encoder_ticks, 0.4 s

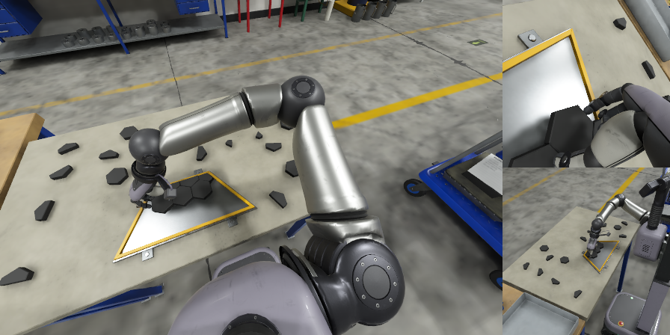R joints 109 15 78 106 -72 -50 -4, 361 152 29, 0 -15 -99, -1 99 -15, 39, tips 13 4 104, 12 74 106, 5 38 52, -8 36 47. Torso joints 671. Base. Head -21 58. Camera 115 -25 470, 50 -19 -85, -36 -93 0
3288,2217,2933,3252,1233,1476,1999,39,13,4,104,12,74,106,5,38,52,-8,36,47,671,0,0,2048,1811,2707

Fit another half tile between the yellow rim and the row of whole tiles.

3294,2218,2939,3251,1241,1469,1998,45,13,0,104,12,78,106,5,37,61,-8,34,55,671,0,0,2048,1812,2706
